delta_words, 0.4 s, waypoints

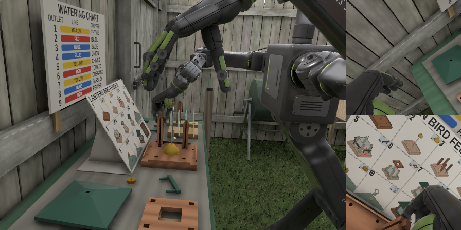R -37 300 1033, -1 100 0, -99 -1 10, 8, tips 16 30 124, 16 61 125, 7 45 62, -11 43 56, -22 42 51. L 27 62 427, 0 100 0, 100 0 -8, 96, tips 15 12 123, 21 -106 124, 4 -106 125, -13 -107 122, -28 -104 102. Base. Camera 1271, 1 26 97, 100 -4 0

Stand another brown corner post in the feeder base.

R right 1 down 5 near 1 tipaway 0 close 8t502518494i503482494m500500500r500500500l500500500 L right 0 B500500500
